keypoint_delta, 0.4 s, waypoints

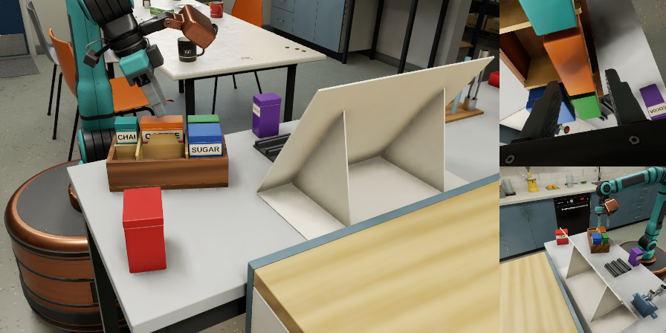R -169 345 852, 37 93 5, -14 0 99, 46. Base. Camera 1334, 2 49 87, 100 -3 0

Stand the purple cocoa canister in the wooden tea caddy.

R599481571503503504478502521 B500500500
